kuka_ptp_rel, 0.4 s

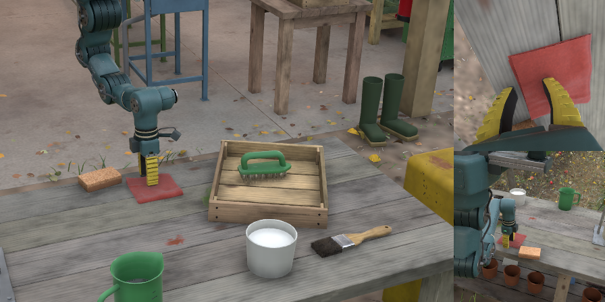R joints -103 -26 72 63 -1 -107 104, -21 369 9, 0 4 -100, 1 100 4, 51. Torso joints 191. Base. Camera 496 2033 983, -37 -81 -45, -91 41 2

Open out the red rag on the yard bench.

PTP_REL {A1 0.63, A2 4.47, A3 -1.03, A4 -4.02, A5 0.61, A6 -1.88, A7 -0.41}
GRIP(36.2)
